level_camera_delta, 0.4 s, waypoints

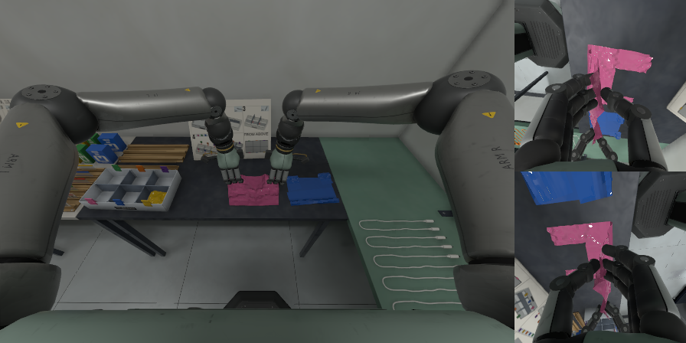R 69 530 424, -14 99 -7, 0 -7 -100, 0, tips 0 -9 144, 23 12 146, 0 8 146, -23 10 146. L -85 528 426, 14 99 -7, 1 7 100, 0, tips 0 9 144, 23 -12 147, 0 -8 146, -23 -10 147. Base. Head 0 49. Camera 1431, 0 75 66, 100 0 0

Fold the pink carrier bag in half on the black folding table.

R500527530490500500500t500501500i500500500m500498499r500500500 L500527530490500500500t500499500i500500500m500501500r500500500
